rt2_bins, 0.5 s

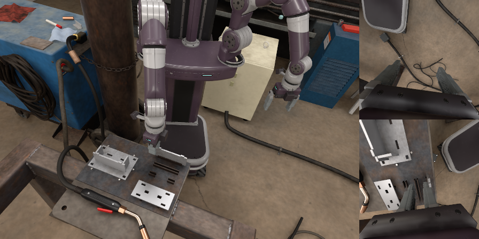R 489 -151 771, 1 -1 -100, -93 37 -2, 24. L 281 386 823, 0 0 -100, 0 100 0, 94. Base. Camera 1018 -122 1528, -67 7 -74, 2 100 8

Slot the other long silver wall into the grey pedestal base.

0 121 165 128 128 128 128 191 128 128 128 128 128 128 0 128 128 128
